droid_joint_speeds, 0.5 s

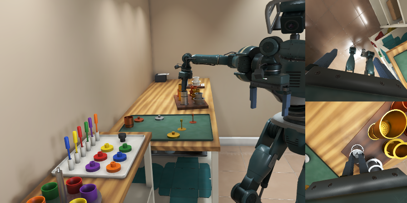R joints 97 131 -89 84 -97 87 -161, 68 -737 135, 7 -13 -99, -91 -41 -1, 16. L joints 110 42 -90 112 -71 97 -108, 391 143 252, 0 0 -100, 0 -100 0, 110. Torso joints 341. Base. Camera 1172 691 536, -49 -83 -26, -85 53 -7

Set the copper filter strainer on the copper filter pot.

[0.03, -0.39, -0.06, 0.14, -0.06, -0.04, 0.41, 0.86, 0.00, 0.00, 0.00, 0.00, 0.01, 0.01, 0.00, 0.00, -0.003, 0.000, 0.000, 0.000]
